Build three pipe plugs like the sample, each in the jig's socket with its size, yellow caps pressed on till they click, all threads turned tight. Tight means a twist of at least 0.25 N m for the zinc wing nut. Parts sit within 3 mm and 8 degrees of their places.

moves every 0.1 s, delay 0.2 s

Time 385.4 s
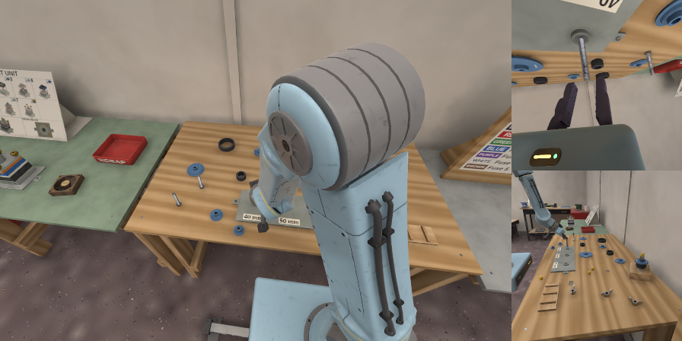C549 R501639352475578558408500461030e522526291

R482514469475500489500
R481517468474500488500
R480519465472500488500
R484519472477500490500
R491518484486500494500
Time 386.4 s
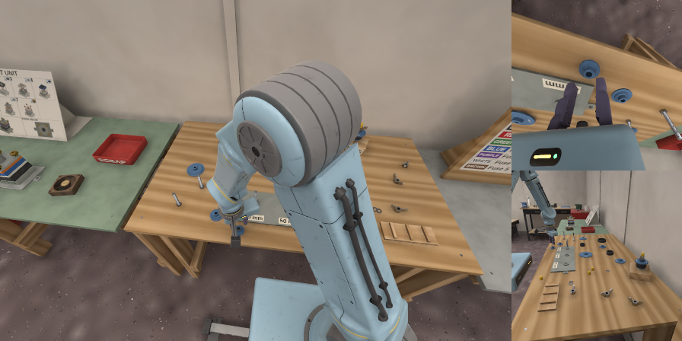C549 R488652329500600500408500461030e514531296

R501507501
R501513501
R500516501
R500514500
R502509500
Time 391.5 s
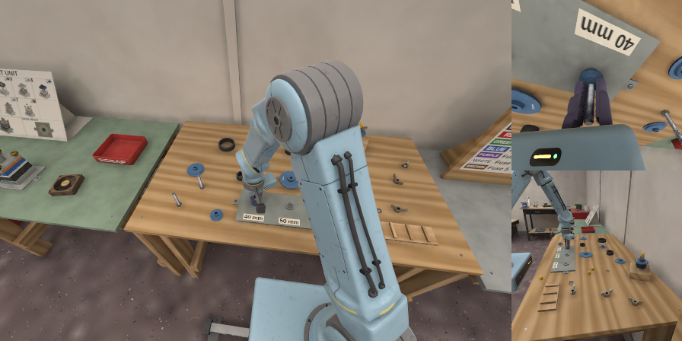C549 R504655355500600500410500455015e522537313

hold
hold
hold
R500499499
R499495499
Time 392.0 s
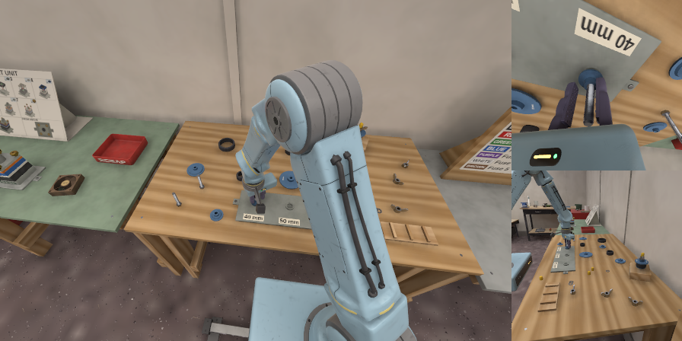C549 R504655355500600500410500455029e522537313

R496490501500500500521
R490485512
R484483525
R478487539
R474494547
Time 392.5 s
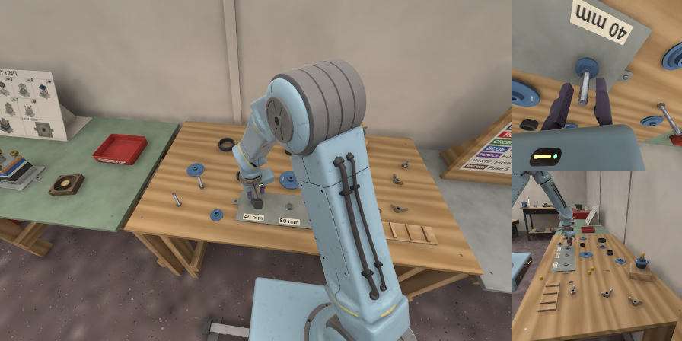C549 R501650359500600500410500455042e522536312

R473497549
R475499543
R483505528
R492511513
R498508504
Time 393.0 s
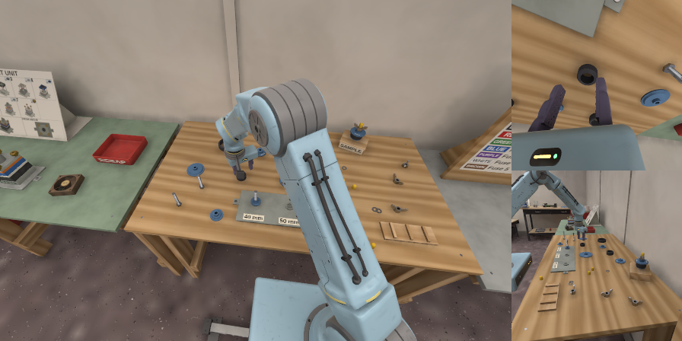C549 R488647382501600500410501455050e516547322

R500503501
hold
hold
R500506500
R500513500
R500518500
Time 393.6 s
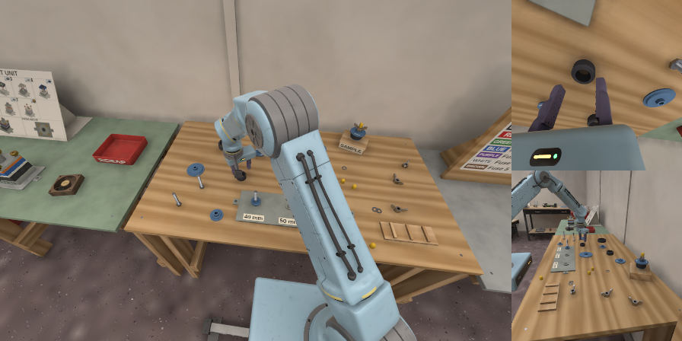C549 R487651384501600500410501455050e515551325

R500518500500500501500
R500516499
R501511500
R501505501
R502502502
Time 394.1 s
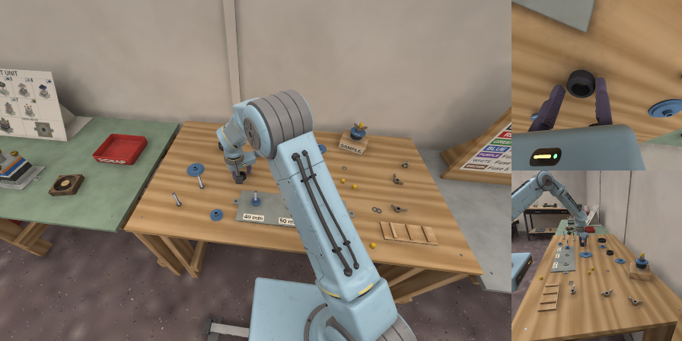C549 R487659384500600500410500455050e514555328

R502500501
hold
R501500500500500500483
hold
R500500500
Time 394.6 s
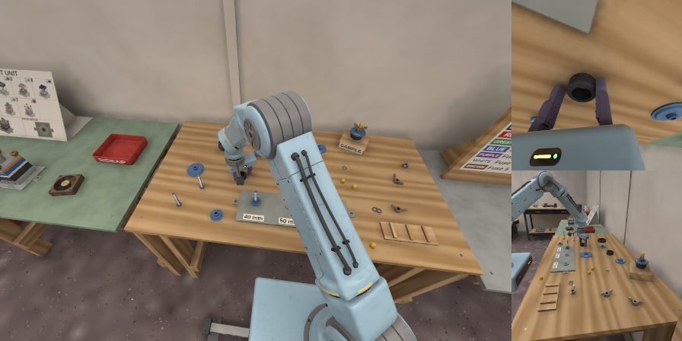C549 R487660384500600500410500455050e514555329

hold
R500500500500500500492
hold
hold
hold
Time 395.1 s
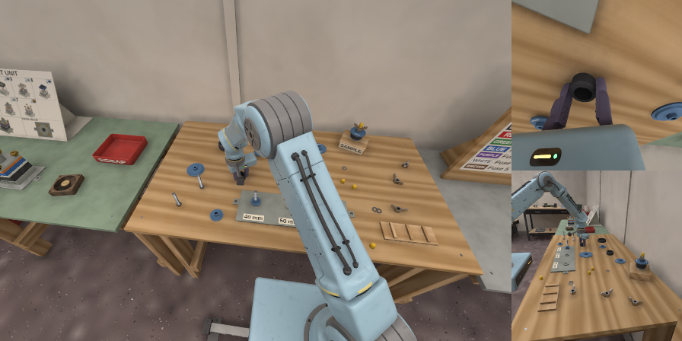C549 R487660384500600500410500455033e514555329

R500494499500500500490
R501486497500500500490
R506478488e503481484
R512472476500500500505
R516469466
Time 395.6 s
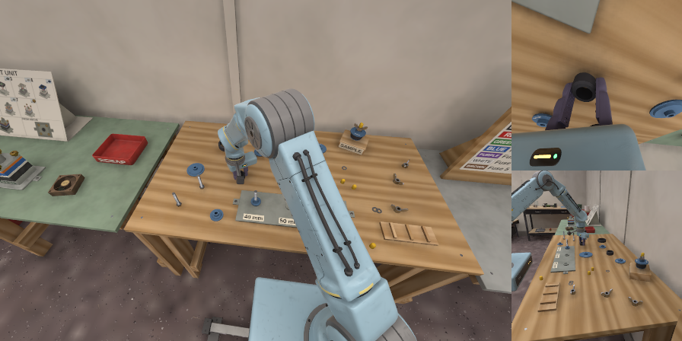C549 R488656383500600500410500456030e515551325

R519469462
R519471462500500499496
R517475466
R511484478
hold
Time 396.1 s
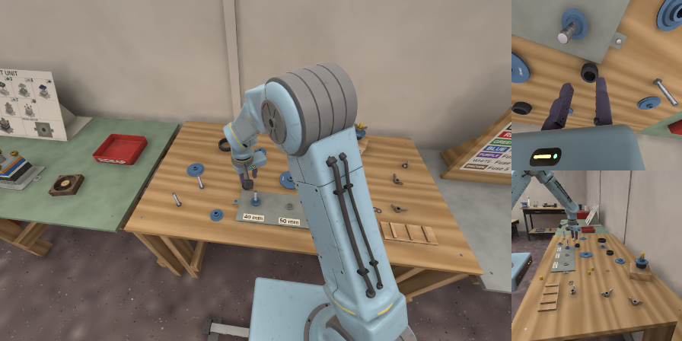C549 R497640365500600501410500456032e523533308

hold
R500500500500500500500
hold
hold
hold
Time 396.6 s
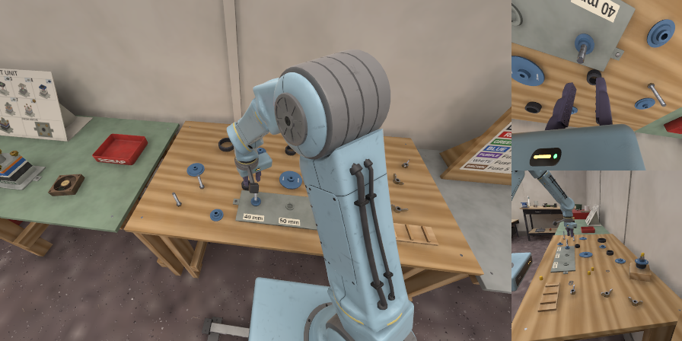C549 R499637361500600501410500456032e525531305

hold
hold
R500493500
R499489503500502500518
R493501513500513500500
R487519524499524500500
